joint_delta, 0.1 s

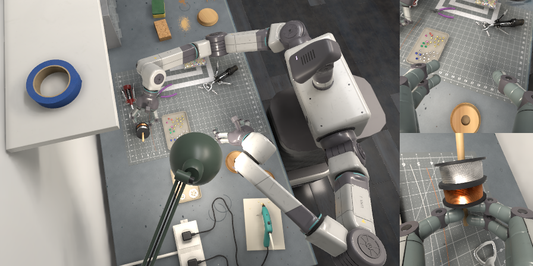R joints 80 28 -38 71 -110 70 -149, 829 -104 59, 43 54 -72, 90 -26 34, 2, tips 0 -12 129, 12 7 132, -12 7 132. L joints -20 123 57 125 -51 44 -112, 500 41 210, 18 -64 -75, -96 -27 0, 76, tips 0 47 146, 12 -45 147, -12 -46 147. Torso joints 69. Camera 699 396 1222, -8 -33 -94, -97 23 1

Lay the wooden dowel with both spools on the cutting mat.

R541490455489446532515498t500511492i500491495m500492496 L499500500500500500499501t500500500i500500500m500500500
